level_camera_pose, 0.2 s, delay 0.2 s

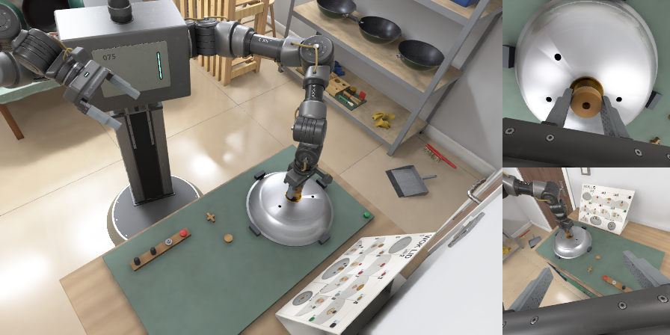R -246 583 639, 82 56 -14, -14 -5 -99, 110. L 249 950 691, 0 100 0, -71 0 -70, 43. Base. Camera 1904, 8 77 63, 99 -10 0
R439646410582556486486495401110 L562737423500600500429500430043 B500500500

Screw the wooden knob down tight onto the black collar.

R439646409582556486486496401110 L562738423500600500410500457033
